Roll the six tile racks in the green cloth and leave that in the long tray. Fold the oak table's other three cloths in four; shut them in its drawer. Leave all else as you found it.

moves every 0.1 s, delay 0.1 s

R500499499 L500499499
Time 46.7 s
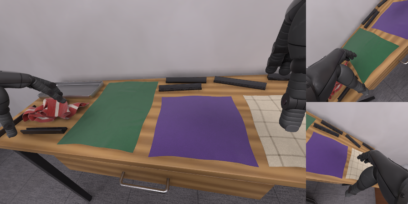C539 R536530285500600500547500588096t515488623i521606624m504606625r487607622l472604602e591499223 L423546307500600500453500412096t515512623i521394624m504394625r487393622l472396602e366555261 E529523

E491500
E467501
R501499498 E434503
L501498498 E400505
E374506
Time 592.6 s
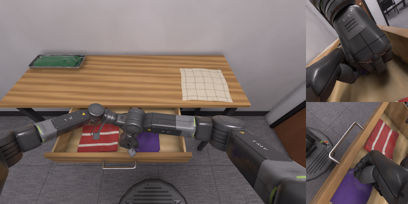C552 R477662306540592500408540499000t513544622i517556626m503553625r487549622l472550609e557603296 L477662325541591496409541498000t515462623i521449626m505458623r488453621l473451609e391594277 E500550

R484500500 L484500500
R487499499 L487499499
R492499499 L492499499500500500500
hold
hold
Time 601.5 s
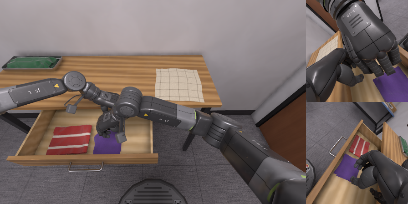C552 R459631307505600501400505500028t515525624i521568625m504568625r487569622l472571609e554601297 L459631329507600495400507500028t515475624i521432625m504432625r488431621l472429609e380562282 E500550

R501499499 Le503478507
Le504479507
R504498500500501501500t500498500i500502500m500502500r500502500l500502500 L500498500t500502500i500498500m500498500r500498500l500498500e503482505
R511496502501502504500 L498497501501498499500e499492499
R521494504501504508500 L497496503501495499500e494499493
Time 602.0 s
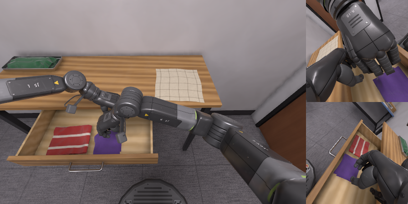C552 R460631308504600501400504501031t515524624i521570625m504570625r487570622l472572609e556602297 L459631329508600495400508499031t515476625i521430625m504430625r488430621l472428609e382553285 E500550

R531491507501506511500e539515485 L495494505502492498500e492501490
R537489509502507514500e545520476 L494492507502490498500
R540489512502508515500 L494492508502489497500
R539489513502508515500 L495492508502489497500
R538489514502508515500 L496492509502489497500
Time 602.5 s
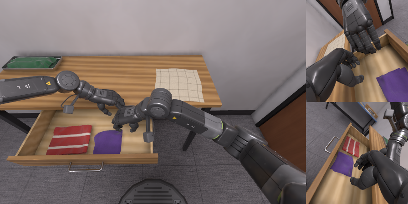C552 R475626313482598505403481513032t515523624i521570625m504570625r487571622l472572609e577609286 L456628333512599500402512484032t515476625i521430625m504430625r488430621l472427609e378553280 E500550

R536489515502508515500 L497492509502490498500
R536489516502508514500 L498493510502489498500
R535489517502508514500 L499494510502489498500
R534489517502508514500e534497475 L499494510502489498500
R533490518503508514500e531496476 L500494510501489498500
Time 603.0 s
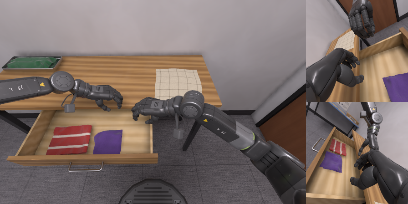C552 R491621321460591512412458524032t515523624i521570625m504570625r487571622l472572609e595610274 L455625338516599505407516467032t515476625i521430625m504430625r488430621l472427609e376551278 E500550

R532489520503509514500e527495477 L501495511501489498500
R531489522504509514500 L503495512501489498500
R529488525506509515500 L504495512502489498500
R529488527507509515500 L505495513502488498500
R528488530508510516500 L507496513501488498500
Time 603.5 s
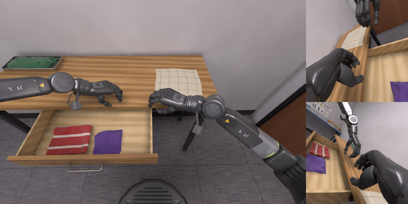C552 R505615333442577526429437531032t515523624i521570625m504570625r487571622l472572609e606608263 L456623345518598510416520450032t515476625i521430625m504430625r488430621l472427609e377548279 E500550

R527488532509510516500 L509496514501488498500
R526489533510511516500 L510496514501488498500
R525489531509510514500 L510496513501488498500
R520491525507509511500 L508496511500490498500e530463521
R516493520506507509500 L506496510500492499500e520479513
